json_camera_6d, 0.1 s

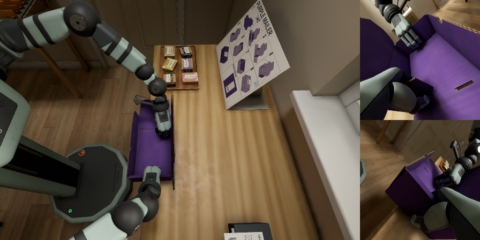R -102 217 650, 0 47 88, -1 -88 47, 7, tips 13 30 104, 18 49 104, 4 51 104, -10 53 101. L -78 52 749, -9 50 86, -32 -83 45, 0, tips 13 -29 103, 17 -40 104, 4 -40 103, -10 -39 102. Base. Camera 1476, 0 -48 -88
{"right": {"position": [-0.102, 0.217, 0.650], "rotation": [-1.000, 0.015, -0.003, -0.015, -0.883, 0.470], "gripper": 0.007, "thumb": [0.013, 0.030, 0.104], "index": [0.018, 0.049, 0.104], "middle": [0.004, 0.051, 0.104], "ring": [-0.010, 0.053, 0.101]}, "left": {"position": [-0.078, 0.052, 0.749], "rotation": [-0.943, 0.237, -0.233, -0.321, -0.832, 0.453], "gripper": 0.000, "thumb": [0.013, -0.029, 0.103], "index": [0.017, -0.040, 0.104], "middle": [0.004, -0.040, 0.103], "ring": [-0.010, -0.039, 0.102]}, "base": [0.000, 0.000, 0.000]}

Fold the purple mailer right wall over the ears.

{"right": {"position": [-0.100, 0.221, 0.657], "rotation": [-1.000, 0.013, -0.005, -0.014, -0.882, 0.471], "gripper": 0.001, "thumb": [0.012, 0.034, 0.103], "index": [0.018, 0.046, 0.104], "middle": [0.004, 0.051, 0.105], "ring": [-0.010, 0.054, 0.102]}, "left": {"position": [-0.081, 0.058, 0.766], "rotation": [-0.940, 0.230, -0.253, -0.325, -0.832, 0.449], "gripper": 0.000, "thumb": [0.014, -0.040, 0.099], "index": [0.017, -0.034, 0.102], "middle": [0.004, -0.038, 0.103], "ring": [-0.010, -0.039, 0.102]}, "base": [0.000, 0.000, 0.000]}
